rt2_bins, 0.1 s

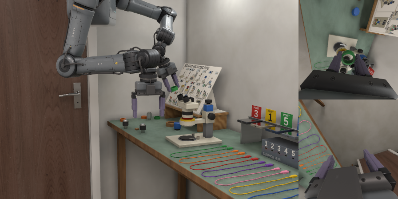R 269 -380 248, 0 0 -100, -96 -27 0, 94. L 375 158 279, 36 15 -92, 83 40 39, 41. Base. Camera 332 -1773 528, -4 99 -16, 100 4 0

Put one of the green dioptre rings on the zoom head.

0 128 128 128 128 128 128 0 132 119 127 130 127 126 171 128 128 128
